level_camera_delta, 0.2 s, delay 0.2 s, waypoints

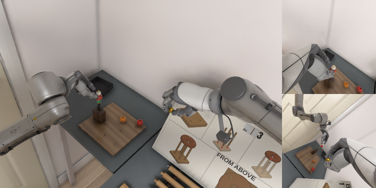R 142 473 466, -18 90 40, -84 -35 41, 7, tips 17 39 134, 25 64 135, 7 62 135, -11 47 60. L -121 561 619, 63 74 24, 36 0 -93, 15, tips 15 -29 135, 17 -72 135, 7 -47 80, -11 -44 71. Base. Camera 737, 7 67 74, 99 -10 0

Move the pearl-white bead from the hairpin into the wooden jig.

R535496477506512506493t500512496i498492497m500496499r500500500 L514506504500500500500t500500500i500500500m499500500r500500500 B500500500
